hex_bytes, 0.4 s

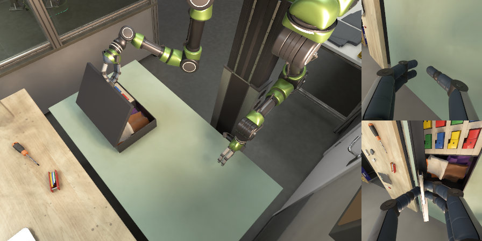R -331 902 838, -19 83 -52, 63 51 58, 3, tips 0 -9 144, 12 11 145, -12 11 147. L 246 1107 495, -50 74 -45, 55 67 50, 18, tips 0 18 146, 12 -17 147, -12 -17 146. Base. Camera 2084, 2 83 55, 100 -3 0

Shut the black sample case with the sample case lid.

8019B88249168007B4FFF800800800800800800800800800800800800800800800DAB800800800800800800800800800800800800
